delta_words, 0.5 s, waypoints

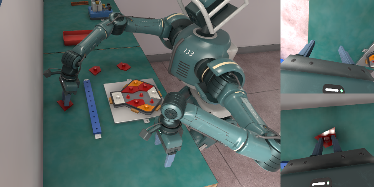R -271 740 794, -20 97 -11, -45 0 89, 28. L 128 652 482, 0 100 0, -30 0 95, 80. Base. Camera 762, 5 64 76, 100 -8 0

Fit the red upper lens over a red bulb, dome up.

R right 0 close 28 L tipaway 0 B500500500
